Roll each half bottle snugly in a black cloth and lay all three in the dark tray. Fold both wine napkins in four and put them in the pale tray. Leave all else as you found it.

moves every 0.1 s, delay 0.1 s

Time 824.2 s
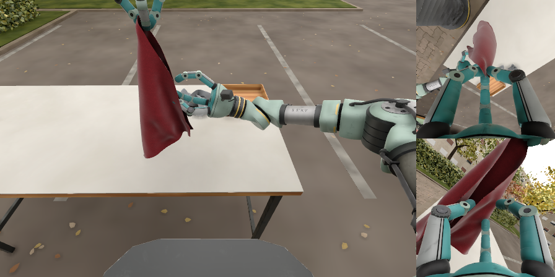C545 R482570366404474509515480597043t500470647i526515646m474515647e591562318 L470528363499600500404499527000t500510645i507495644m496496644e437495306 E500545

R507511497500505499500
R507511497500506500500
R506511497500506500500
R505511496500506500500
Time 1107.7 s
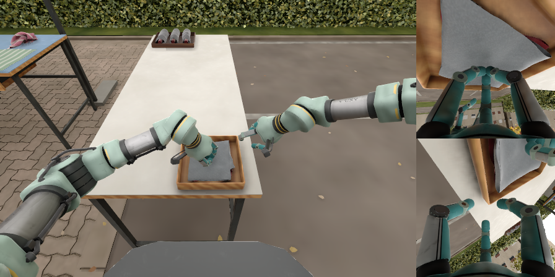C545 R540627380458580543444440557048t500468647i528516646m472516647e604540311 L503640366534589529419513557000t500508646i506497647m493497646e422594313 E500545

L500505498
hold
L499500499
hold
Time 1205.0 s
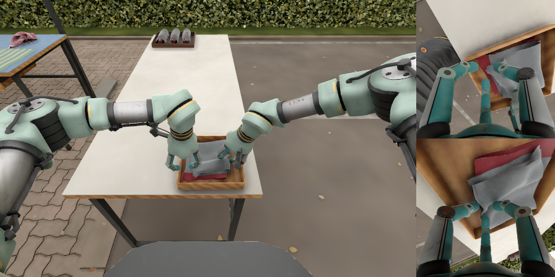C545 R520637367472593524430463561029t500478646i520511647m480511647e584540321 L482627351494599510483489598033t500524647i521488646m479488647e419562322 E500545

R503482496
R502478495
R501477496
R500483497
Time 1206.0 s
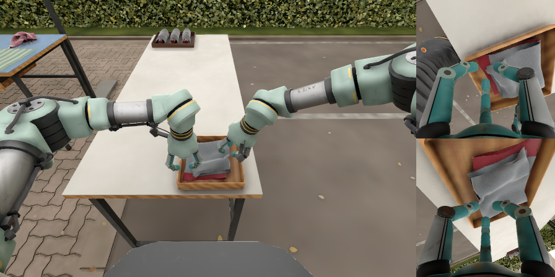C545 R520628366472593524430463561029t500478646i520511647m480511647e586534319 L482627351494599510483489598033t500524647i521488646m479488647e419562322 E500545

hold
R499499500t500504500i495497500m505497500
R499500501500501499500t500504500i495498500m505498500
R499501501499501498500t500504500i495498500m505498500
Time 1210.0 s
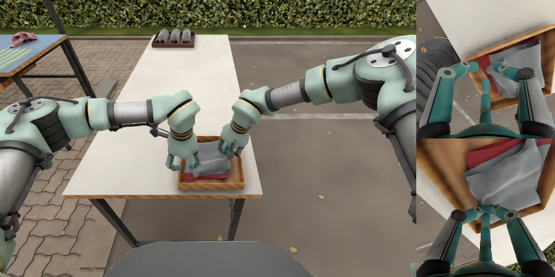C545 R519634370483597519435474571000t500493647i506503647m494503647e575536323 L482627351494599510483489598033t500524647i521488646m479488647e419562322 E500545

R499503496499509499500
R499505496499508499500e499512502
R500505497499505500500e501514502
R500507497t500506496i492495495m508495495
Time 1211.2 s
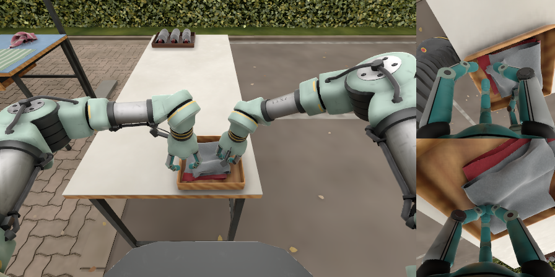C545 R518641366486597519443476579000t500494647i506503647m494503647e575542323 L482627351494599510483489598033t500524647i521488646m479488647e419562322 E500545

R501499489t500514492
R501498490
R501497493
R501494495
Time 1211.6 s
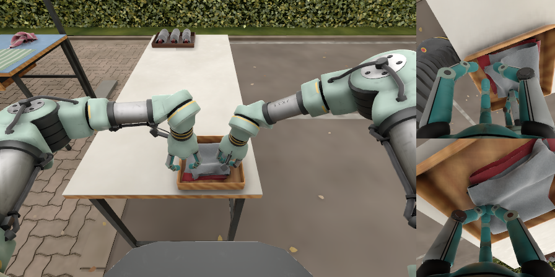C545 R519641363486597520443476579000t500494647i506503647m494503647e576541323 L482627351494599510483489598033t500524647i521488646m479488647e419562322 E500545

R501492496
R502490496
R502489496
R502489497501500500500
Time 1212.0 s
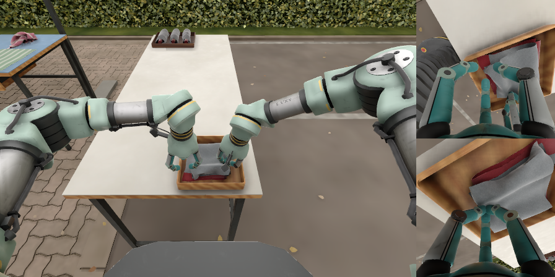C545 R519638362486597520443476579000t500494647i506503647m494503647e578538322 L482627351494599510483489598033t500524647i521488646m479488647e419562322 E500545

R502489497502499501500
R503490497
R503490498502499502500
R503490498t500511494i484491490m516491490
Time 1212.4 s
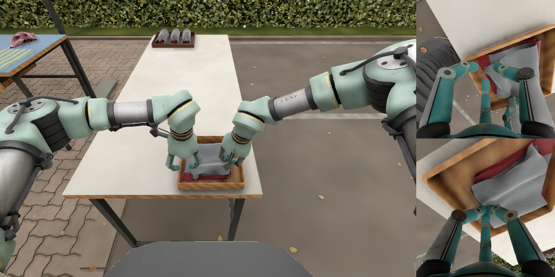C545 R520635361485597521443474578000t500494647i506503647m494503647e580536321 L482627351494599510483489598033t500524647i521488646m479488647e419562322 E500545

R503490498502499502500t500504498i493496497m507496497
R502490498502499501500t500503498i494497497m506497497
R502491498502499501500
R503491498502500501500i494496496m506496496
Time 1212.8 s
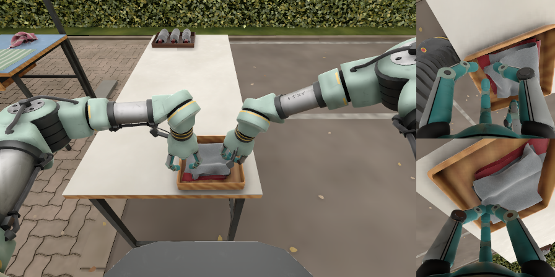C545 R521631361482596523443471577000t500493647i506504648m494504648e582534320 L482627351494599510483489598033t500524647i521488646m479488647e419562322 E500545

R504490498502500502500
R504490498502499502500
R503490498502499501500
R503491498502499501500
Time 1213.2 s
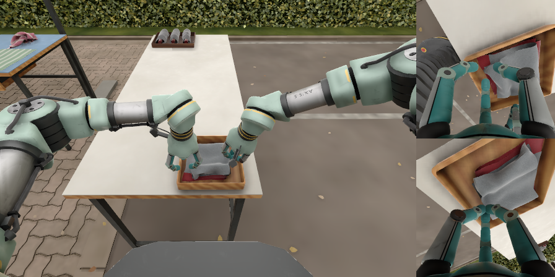C545 R522628361480595525443468575000t500492647i506503647m494503647e586532319 L482627351494599510483489598033t500524647i521488646m479488647e419562322 E500545

R503493498
R502494499
R501495499
R501496499501500500500i495497497m505497497
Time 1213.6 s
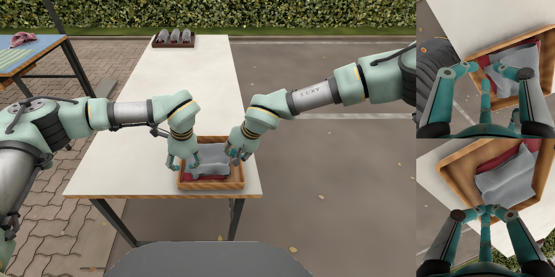C545 R523626361479594527443466575000t500492647i506503647m494503647e587531318 L482627351494599510483489598033t500524647i521488646m479488647e419562322 E500545

hold
Rt500504498
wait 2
R499499499 L500498500t500494500i496502500m505503500
R499499501500500501500 L500498502501502500500
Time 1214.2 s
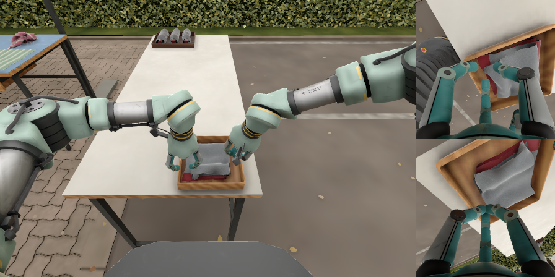C545 R523626361479594527443466574000t500492647i506503647m494503647e587531318 L482627351494599510483489598032t500524647i521488646m479488647e419562322 E500545

R498499502 L501499505501503499500t500494500m505503500
R499499504501500501500 L501499508501504498500t500494499i496502500m505503499
R498500505 L502499510501505498500t500494500i496502500m505503500
R497500506502500501500 L502499512502506498500t500495500i496502500m505503500
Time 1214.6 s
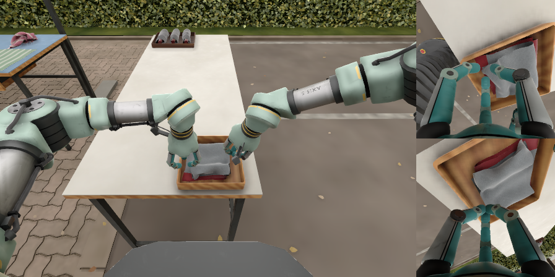C545 R523626362478594528443465574000t500492647i506503647m494503647e587531318 L482627353496599511487489598019t500516647i517490646m485491647e419562322 E500545

R496500507 L503500513502507497500t500495500i496502500m504502500
R497501507502501501500 L503501513502507497500t500495500i496502500m505503500
R497501507502501501500 L503501513502507497500t500495500i496502500m505503500
R496502506 L503501512502507497500t500495500i496503500m505503500
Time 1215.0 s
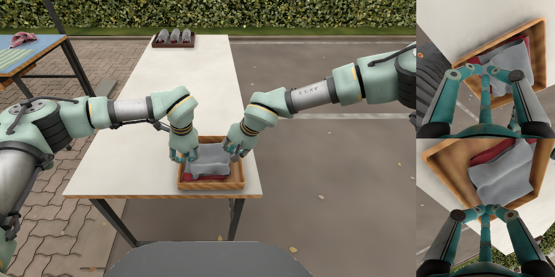C545 R522626366478593530444463574000t500492647i506503647m494503647e586533319 L483627359500599513495487599007t500510647i512493647m490494647e419563322 E500545

R496501507502500502500 L503501512502507497500t500495500i496503500m505503500
R496501507 L503501512502507497500i496503500m504503499
R496501507 L503501512502507497500i495502500
R496502507501500501500 L503501512503507497500i495503500
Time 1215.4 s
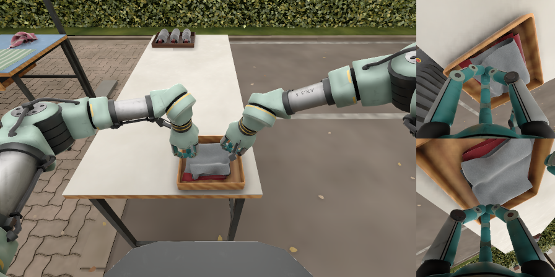C545 R520627369476592531445460573000t500492647i506503647m494503647e585535319 L485628363505599515503485599000t500506648i509495647m493495648e419564322 E500545

R495503507502501501500 L503502512502506497500t500495497i495503497m507505496
R495503507 L504503512502505497500
R494503508502500501500 L505503512502505498500
R494504508 L505504513502505498500t500494497i495503497m507505496
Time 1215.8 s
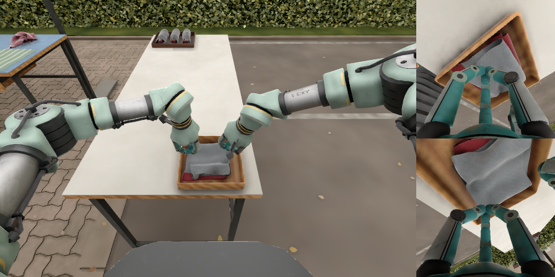C545 R519629372475591533446459573000t500492647i506503647m494503647e583537320 L486629368510598517510482598000t500506647i507496647m494496648e421566322 E500545

R494505508501500501500 L505505513502505498500
R494506508 L505506512501505498500m507505496
R494506507501500501500 L504506510501505498500
R495507506501500501500 L503507509501504498500t500495497m507504496
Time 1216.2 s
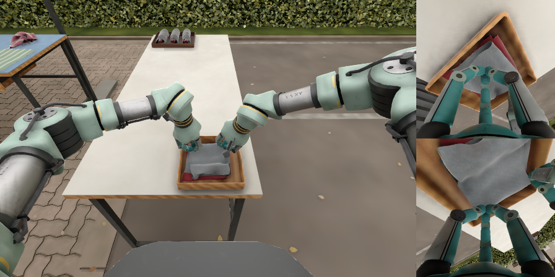C545 R516631375474591534446458572000t500492647i506503647m494503647e581540322 L488632373513598517516481597000t500506647i508496647m494496648e423568322 E500545

R496508504 L502508506501503498500
R497509503 L502509504501502499500
R498510502501500500500 L501509503
R499512502 L500510502m506504496
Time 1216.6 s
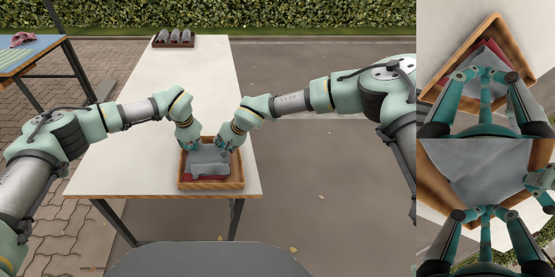C545 R515635377473590534446457572000t500492647i506503647m494503647e579544322 L489635376516597518519479596000t500506647i508496647m494496648e425570322 E500545

R500511501 L500511502t500496497
R500510501 L500510501t500496498
R499508499t500506497i492496495m508496495 L500507500m506503497
R499506499t500511494i486492491m514492491 L500504499
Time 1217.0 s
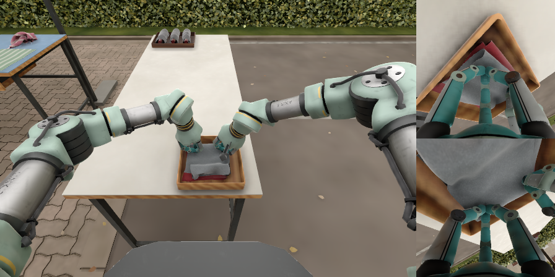C545 R515639378474590535446456572000t500492647i506503647m494503647e578547323 L489639377516597518519479596000t500507647i507496647m494496647e426573322 E500545

Rt500514492i482490487m518490487 L500502498t500490495i490506494m512507493
Rt500514492 Lt500485492i484509489m518511488
Ri482490488m518490488 Lt500484491i483510488m519511487
Lt500485492
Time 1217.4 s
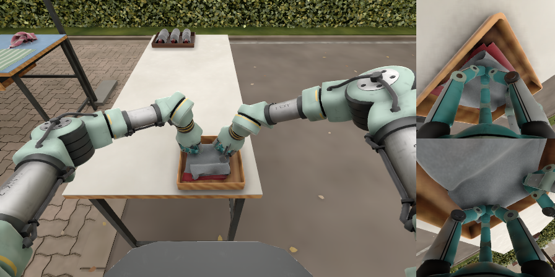C545 R515640379474590535446456572000t500493647i506503647m494503647e578548323 L489641377516597518519479596000t500505647i507496646m495495647e426573322 E500545

Rt500514493i481489488m519489488 Lm518512487
Lt500485492
R500499499 L500499500
R500499500 Li484510489
R500499501 L500498501
R500499502 L500498502
R500499503 L500498504
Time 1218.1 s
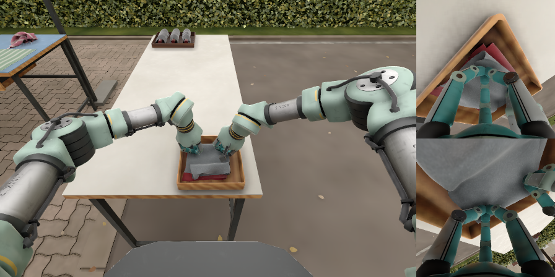C545 R515641379474590535446456572000t500493647i506503647m495503647e577548323 L489641378516597518519479596000t500505647i507496646m495495647e426573322 E500545

R500498504 L500499505
R500498504 L500499505
R500498504 L500499505
R501499504 L499499505
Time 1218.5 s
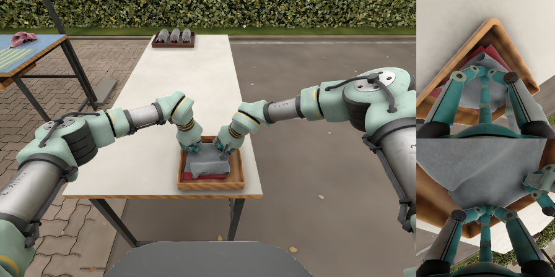C545 R515640381473590535446456572000t500493647i506503647m495503647e577549323 L489641380516597518519479596000t500505647i507496646m495495647e428573322 E500545

R501499505 L500498505
R500499504 L500498504
R500498504501501500500 L500498504
R500498504 L500499504
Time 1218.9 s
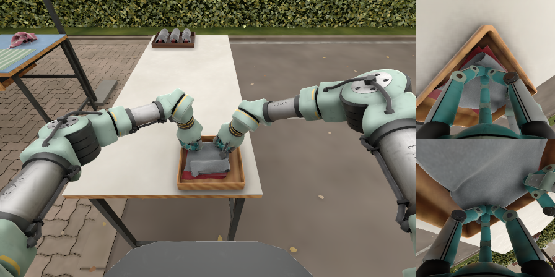C545 R515641383474590535446456572000t500493647i506503647m495503647e576550324 L489641382516597518520479596000t500505647i507496646m495495647e430573323 E500545

R500499503 L500499504
R500499502 L500499502
L499499501
hold
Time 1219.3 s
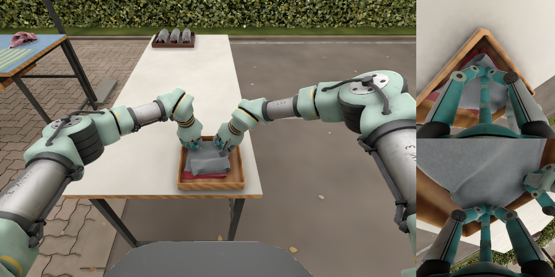C545 R515641385474590536447456572000t500493647i506503647m495503647e575550324 L489641384516597518519479596000t500505647i507496646m495495647e431573323 E500545

R500499499 L500498499
hold
hold
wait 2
R500496498 L500496499
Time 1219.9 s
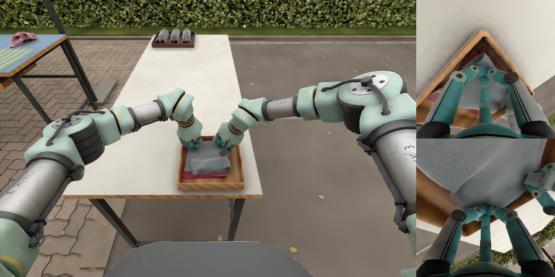C545 R515641385474590536447456572000t500493647i506503647m495503647e575550324 L489641384516597518519479596000t500505647i507496646m495495647e431573323 E500545

R500493498 L500493498
R500489498 L500489498
R500486498 L499486498
R500481498 L499482498
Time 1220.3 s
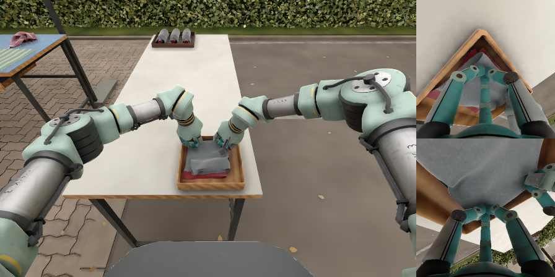C545 R515638385474590536447456572000t500493647i506503647m495503647e576548324 L489638384516597518519479596000t500505647i507496646m495495647e430571323 E500545

R501479497 L499479498
R502477495 L498478496
R503477494i482490487m518490487 L497477494t500486492i484509489
R503479492t500502497i493496494m507496494 L496479492500500499500t500498497i495503495m506505494e493494500
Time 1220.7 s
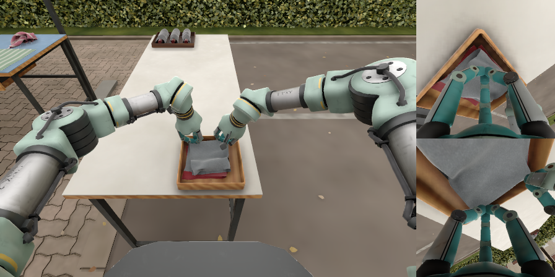C545 R516630384474590536447456572000t500493647i506503647m495503647e578543323 L489631383516597518519479596000t500505647i507496646m495495647e428567324 E500545

R504480491t500485500i516509500m484509500 L495480491500499499500t500517501i516491501m483492500
R505482489500499500500t500467501i531518500m469518500 L494482490499495497500t500536502i527485501m471485500
R507483488t500470501 L493483489498492496500t500536501i528484502
R509486486501499501500t500477500i522513500m478513500 L492485487498491494500t500523499i522488500m477487500
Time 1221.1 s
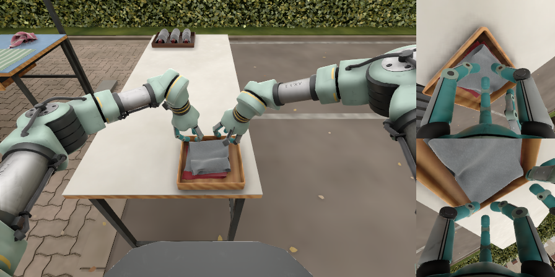C545 R517624381473590536446456572050t500466648i528516648m472516648e582537321 L487624380518597518514479597049t500535649i527484647m473484647e423565323 E500545

R510487485501499501500t500489499 L491486486498490494500t500510498
R511487484501499501500t500494499i505503499m495503499 L489487484498490494500
R511487483 L488487484497490494500
R512488482501499500500 L488488484497490494500
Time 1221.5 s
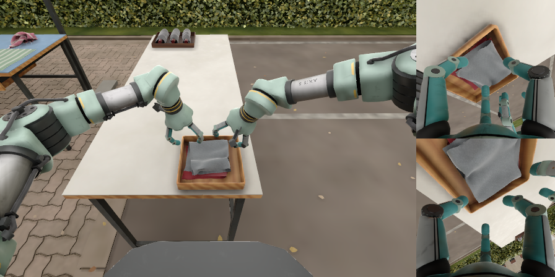C545 R521619376472589536446454571072t500456647i539522647m462522647e588533318 L483620375523596518500481598073t500545647i539478647m461477647e414565320 E500545

R513489482501499501500t500496500i503502500m497502500 L488488484498490494500t500504500i503498500m497498500
R513489483t500488500i510506500m490506500 L488488484498490494500t500512500i510493500m490494500
R512489483500499501500t500480500i517510500m483510500 L488488484498490495500t500520500i517490500m483490500
R511489483t500482500i517510500m483510500 L488489484498491495500t500518500i516490500m484491500
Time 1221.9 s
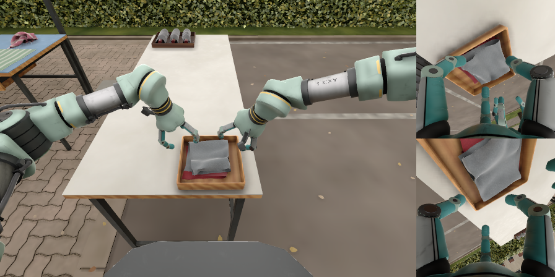C545 R526616370471588537446453569093t500444647i547527647m453527647e595530314 L479616370527594519486484598094t500556647i548472647m453472647e406565316 E500545

R511489483501499500500 L488489484498491495500
R512489484501499500500 L487490485498491494500
R512489484501499501500 L487490485498491494500
R512490484e512492490 L487490485498491495500
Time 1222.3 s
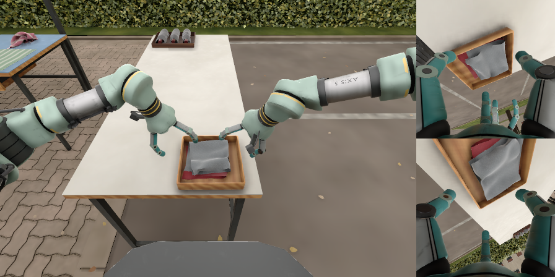C545 R530612365470588538445452568118t500433647i558533647m442533647e601527310 L474612365532593520474488596117t500567647i558466647m443467647e399566312 E500545

R512490483501499501500e513492489 L487490484498491495500
R511490483e513493489 L486490484498491495500
R511491483 L486491485498491495500
R510492485500499500500 L488491486498492495500
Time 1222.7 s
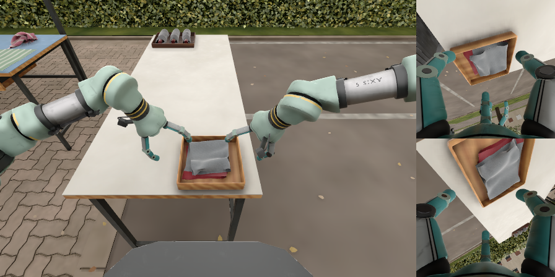C545 R534609359469587538445451567118t500433647i558533647m442534647e606524305 L469609360535591522462492592117t500567647i558466647m443467647e392567307 E500545

R509493487 L489493488498493496500
R507495489 L491495491498495497500
R505496492501500500500 L494496493499496498500
R503497495
